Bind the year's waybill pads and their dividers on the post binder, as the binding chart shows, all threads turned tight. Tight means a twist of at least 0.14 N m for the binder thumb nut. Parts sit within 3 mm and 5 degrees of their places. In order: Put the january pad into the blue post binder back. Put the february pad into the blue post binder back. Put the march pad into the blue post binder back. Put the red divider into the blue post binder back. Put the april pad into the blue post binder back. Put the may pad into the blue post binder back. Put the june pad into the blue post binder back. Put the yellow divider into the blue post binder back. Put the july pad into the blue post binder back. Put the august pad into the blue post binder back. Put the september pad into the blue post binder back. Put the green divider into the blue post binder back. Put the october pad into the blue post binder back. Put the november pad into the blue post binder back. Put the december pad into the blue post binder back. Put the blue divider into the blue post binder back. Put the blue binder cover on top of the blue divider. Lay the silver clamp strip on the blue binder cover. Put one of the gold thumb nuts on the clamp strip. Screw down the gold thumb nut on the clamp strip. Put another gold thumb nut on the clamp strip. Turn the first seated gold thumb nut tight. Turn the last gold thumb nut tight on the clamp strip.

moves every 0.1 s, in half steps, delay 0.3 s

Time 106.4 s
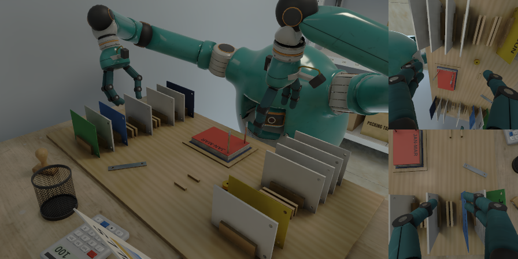C529 R449590463532589468429500429044t500463646i512523647m488526647e454562548 L551576410503597522434519428116t500568646i512435647m488434647e616547377

R416502506489500491500t500503499i500497499m500497499
R456502503t500506497i500493498m500493498e498496470
R488500499t500505500i500499500m500499500
R500498500500500502500t500507499i500497499m500497499
Rt500509498i500496499m500495499
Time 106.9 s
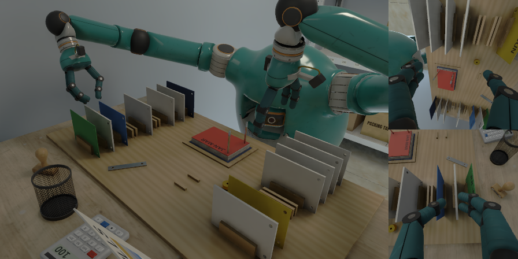C529 R425591465541582460430501429022t500477645i512516646m488516646e453566538 L551576410503597522434519428116t500568646i512435647m488434647e616547377

Rt500501500i500502500m500502500
Ri500503501m500503501
Rt500497502
hold
hold
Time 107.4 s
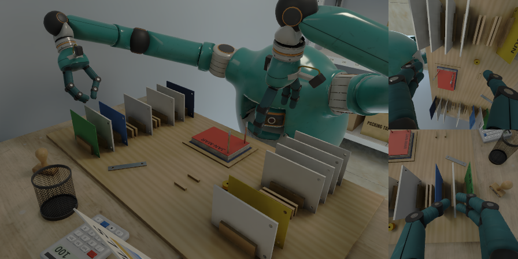C529 R425591465541582460430500429014t500484644i512515646m488515646e453565538 L551576410503597522434519428116t500568646i512435647m488434647e616547377

hold
R500522498 L493500511494500504500
R498546496 L483500521487500509500
R498552498 L472498532479500515500
R498544500t500505500i500496500m500496500 L467496540475500518500
R500530500i500495500m500495500 L465496544473500520500
R500518500t500506500m500495500 L465498542473500522500
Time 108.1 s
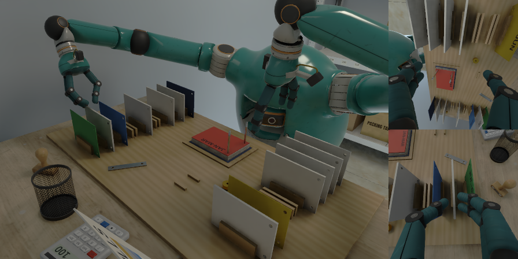C529 R425598464541582460430500429017t500483646i512516646m488516647e452568540 L549576413499599516433511427116t500568646i512435647m488434647e614545378

Rt500506500i500495500m500495500 L467498542473500522500e467468520
Rt500505500i500495500m500495500 L465498544473500520500e465464522
Rt500505500i500495500m500495500 L465500544473500520500
Rt500502499i500499499m500499499 L465500544473500520500
Rt500510495i500493497m500493497 L465500542473500522500
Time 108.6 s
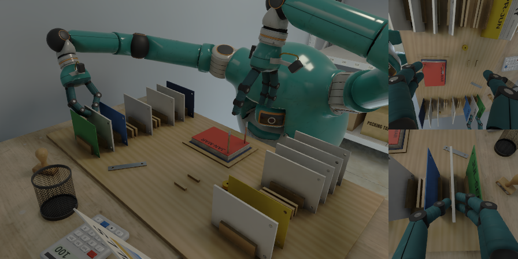C529 R425603464541582460430500429004t500490646i512511647m488511647e452570541 L539575424480597490434479428116t500567646i512435647m488434647e604537383

Rt500519489i500486493m500486493 L465500542473500522500
Rt500525485i500481490m500480490 L465500544473500520500
R500496500 L465500544473500520500
R502474498 L465500542473500520500
R507446491 L467500540473500520500e450468564
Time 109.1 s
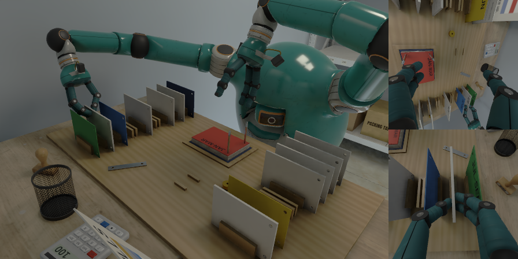C529 R425603464541582460430500429000t500492645i512509646m488509646e452570541 L529575435462586466441449437116t500567646i512435647m488434647e589528393

R523424478t500523487 L476500530481500515500
R538412465 L487500517491500509500
R545410457 L494500506496500504500
R551414456502500498500e510460463
R568434467507500491500e508464471
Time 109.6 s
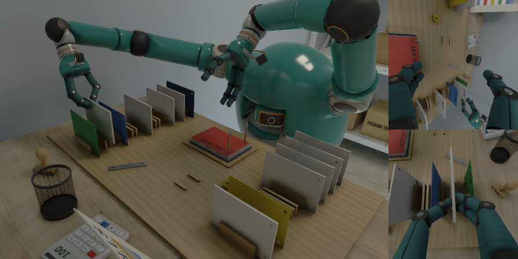C529 R428591461541582460429500429000t500493645i512509646m488508646e453565536 L520575445449569449452428451116t500567646i512435647m488434647e578521407

R587458476515500483500
R599484487521500479500
R606502493524498476500
R608512497526498474500
R608512497526500472500
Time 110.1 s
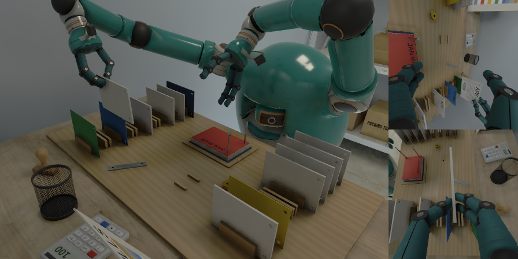C529 R447573452547581466430512430000t500493645i512509646m488508646e454558529 L520575445448568448452427451116t500567646i512435647m488434647e578521407

R608510497526500472500e499504490
R608508493526500472500
R607502483526500472500
R603496475526500472500
R584492472522500476500
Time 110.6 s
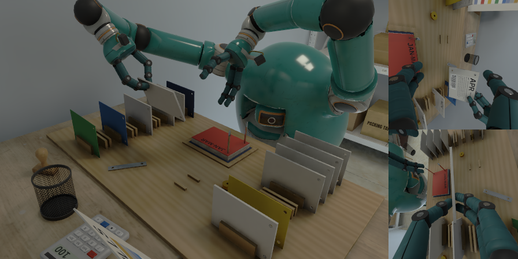C529 R478575451566574486437544436000t500493645i512509646m488508646e454560526 L520575445448568448452427451116t500567646i512435647m488434647e578521407

R562490476517500483500
R533494486507500489500
R510498495502500496500
hold
hold
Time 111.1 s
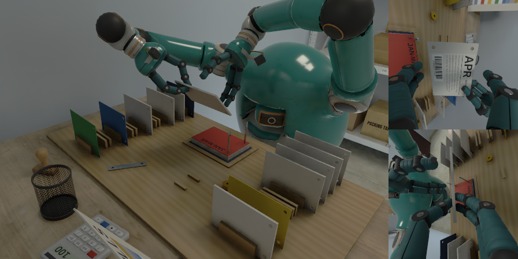C529 R501573445580560499448568448000t500493645i512509646m488508646e455562516 L520575445448568448452427451116t500567646i512435647m488434647e578521407

hold
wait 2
L496506496504498496500
L489516493505496492500
L483522487504496494500
L483522485t500495500i500504500m500503500
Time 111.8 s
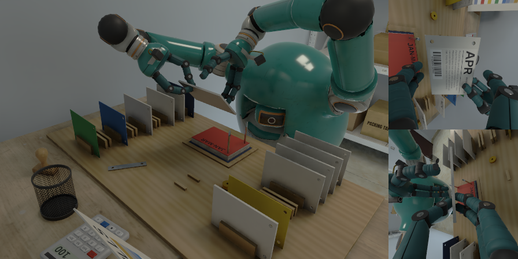C529 R501573445580560499449568448000t500493645i512509646m488508646e455562516 L520576445449569449452428450116t500567646i512435647m488434647e577522407

L491514491t500487500i500512500m500511500
Li500512500
L500502500i500505500m500509500
Lt500501501m500501500
L500500500t500492502i500509501m500507501
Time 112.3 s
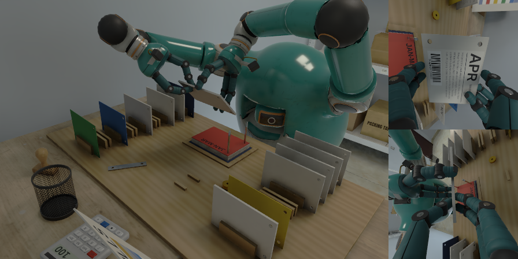C529 R501573445580560499449568448000t500493645i512509646m488508646e455562516 L517580443452572449451430448101t500560646i512441646m488441647e575524405

Lt500483503i500515502m500513502
Lt500480502i500517502m500515502
Lt500478501i500519501m500517501
Lt500478500
hold
Rt500517491i500485493m500485493
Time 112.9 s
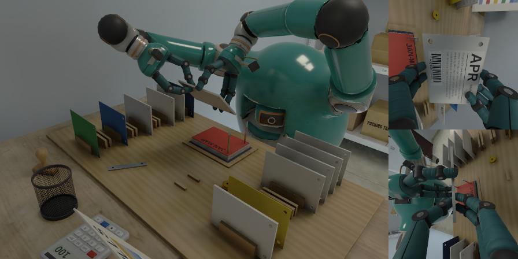C529 R501573445580560499449568448000t500493645i512509646m488508646e455562516 L517580443452571449451430448099t500559646i512443647m488443647e575524405

Rt500506497i500495498m500495498
R498498500t500499500i500501500m500501500
Rt500498500i500502500m500502500
R498498500t500497500i500503500m500503500
R492494499t500496500i500504500m500504500
R482488501500500502500t500496500 L502502500502500498500
R469482512499498508500t500489500i500510500m500510500 L505508508509500491500
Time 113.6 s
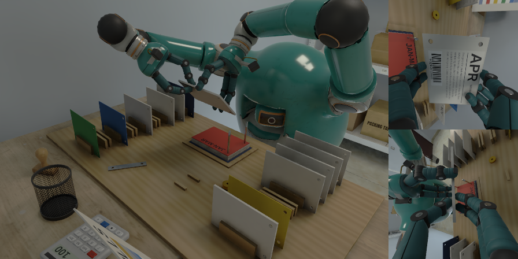C529 R501573445580560499449568448004t500490645i512511646m488511647e455562516 L517580443452571449451430448099t500559646i512443647m488443647e575524405

R458480527497498514500t500495500i500503500m500503500e501476518 L507516516517502485500
R465492544496496524500t500489500i500510500m500510500e501470538 L507524520523502478500
R476508560494494534500t500496500i500503500m500504500 L509528521526500474500
R482518565493494539500t500489500i500511500m500512500 L512530523528500472500
R483514567493492539500t500497500i500503500m500504500 L510526525528502474500
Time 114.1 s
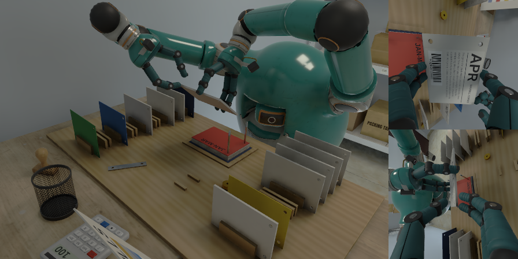C529 R492570450573568499443561445021t500480645i512519646m488518647e456557520 L518583446460581458443442441099t500559646i512443647m488443647e574527403

R483516567494492536500t500490500i500511500m500511500 L510530525528502474500
R482516563494494536500t500496500i500504500m500503500 L510530523528500474500
R486514553494494532500t500489500i500511500m500511500 L510530523528500474500
R489510543496496524500t500484500i500516500m500516500 L509530521528502474500
R494504522497498512500t500477500i500523500m500524500 L509526517525502478500
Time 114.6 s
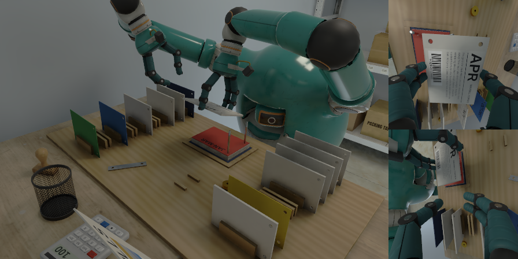C529 R487575468545589498429534438044t500469645i512530647m488530647e456553537 L522592453483597482432476431099t500559646i512443647m488443647e570536399

R498502506t500473500i500526500m500527500 L507520514517500483500e491522493
Ri500521500m500522500 L503510508509500491500e496508498
Rt500487499i500514499m500513499 L500504504504500498500
Rt500492499m500506499
hold
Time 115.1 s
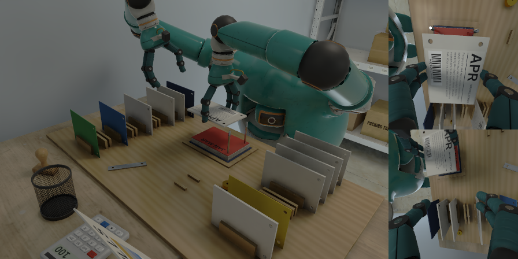C529 R485576474535594496427524436104t500439646i512559647m488560647e457553544 L524598458501600501430501429099t500559646i512443647m488443647e567543396

Rt500498500
Ri500501500
Rt500501500
hold
hold
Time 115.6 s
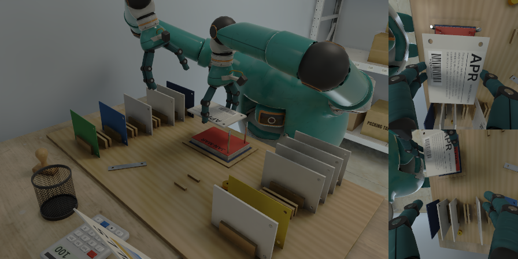C529 R485576474535594497427525436117t500432645i512566646m488566647e457553543 L524598458501600501430502429099t500559646i512443647m488443647e567544396

L517502485498500500500
L528504474496500498500
L521506481
L508508493
L500508500
L498506502
L500504500
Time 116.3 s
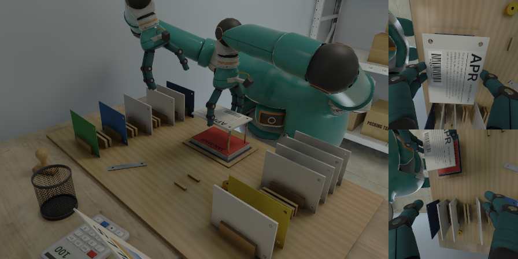C529 R485576474535594497427525436116t500433645i512566646m488566647e457553543 L529599454502600500430501429099t500559646i512443647m488443647e570544393

L500504500
hold
L500502498
hold
L502502500
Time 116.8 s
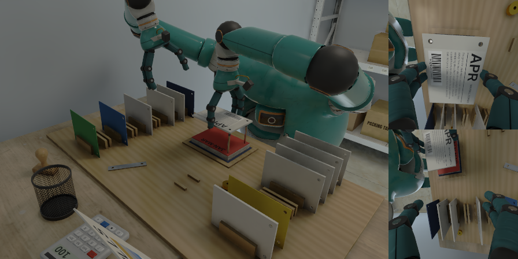C529 R485576474535594497427525436116t500433645i512566646m488566647e457553543 L528601454502600500430501429099t500559646i512443647m488443647e570545393

hold
L500502502
hold
hold
hold
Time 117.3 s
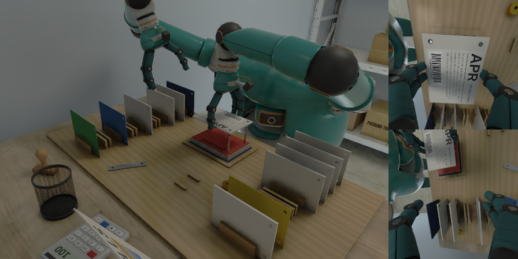C529 R485576474535594497427525436116t500433645i512566646m488566647e457553543 L529601454502600500430501429099t500559646i512443647m488443647e570545393

L498516498
L498532498
R500500500 L500546500
L500550502
L500550500
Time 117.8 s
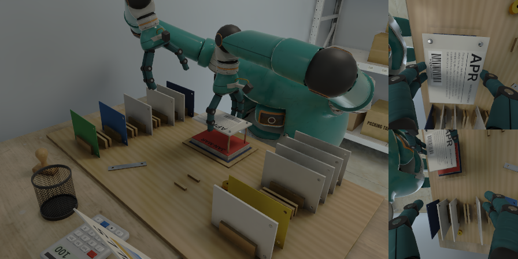C529 R485576474535594497427525436116t500433645i512566646m488566647e457553543 L528605454502600500430501429099t500559646i512443647m488443647e569547392

L500542500t500484501i500514501m500513501
L500530500t500494501i500505501m500504501
L500518500t500501500i500499500m500499500
L500508500t500502500i500498500m500498500
Lt500503500i500497500m500497500
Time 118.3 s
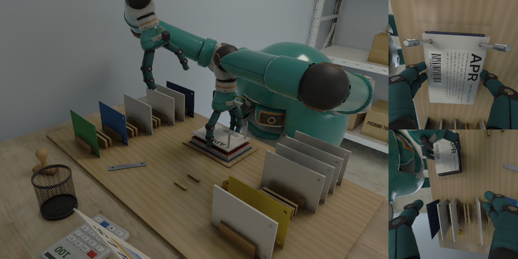C529 R485576474535594497427525436116t500433645i512566646m488566647e457553543 L528617454502600500430501429100t500560646i512443647m488443647e567553391

Lt500504500i500496500m500496500
Lt500506500i500493500m500493500
Lt500504500m500495500
hold
L500496500
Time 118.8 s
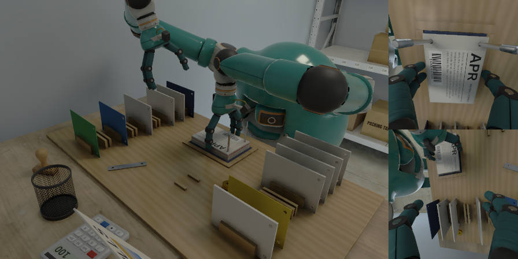C529 R485576474535594497427525436116t500433645i512566646m488566647e457553544 L528618454502600500430501429111t500566646i512438647m488437647e567554391

L500484500
L500464500t500499500i500501500
L500432500
L502408494t500495500i500504500m500503500
L504400478502500502500i500504500
